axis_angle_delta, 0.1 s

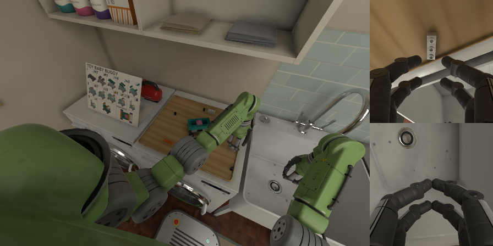R 493 -291 66, 0 0 -100, -100 7 0, 0, tips 18 -5 146, 18 8 146, -18 7 145, -18 -7 146. L 548 -44 74, -9 -18 -98, 89 -46 0, 28, tips 19 22 147, 18 -22 147, -18 -22 147, -18 22 147. Base. Camera 103 54 684, 57 27 -77, 43 -90 1

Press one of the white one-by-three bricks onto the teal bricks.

right position: 0.0 0.0 0.0; thumb: 0.0 0.2 -0.1; index: 0.0 -0.4 -0.2; middle: 0.0 -0.3 0.0; ring: 0.0 0.4 -0.1
left position: 0.1 0.0 -0.1; gripper: 2.7; thumb: 0.0 0.0 0.0; index: 0.0 0.1 0.0; middle: 0.0 0.0 0.0; ring: 0.0 0.0 0.0
base: 0.0 0.0 0.0
